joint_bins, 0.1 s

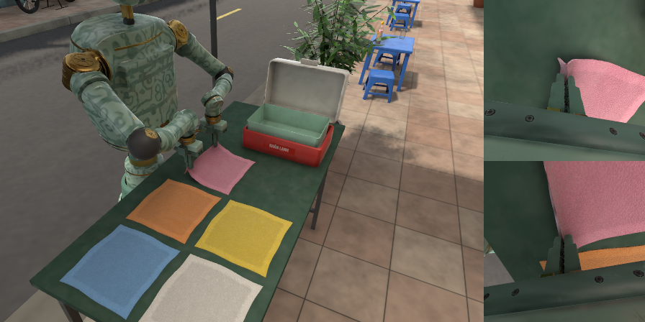R joints 70 18 -108 116 -152 94 -13, 277 -34 56, 0 1 -100, 100 0 0, 3. L joints 37 41 -72 126 81 -116 24, 286 153 53, 0 0 -100, 100 1 0, 3. Torso joints 373. Base. Camera 912 -913 854, -34 74 -59, 90 43 2

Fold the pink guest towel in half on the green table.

133 129 131 132 133 132 127 2 136 129 129 132 140 122 135 3 128 128 128 128
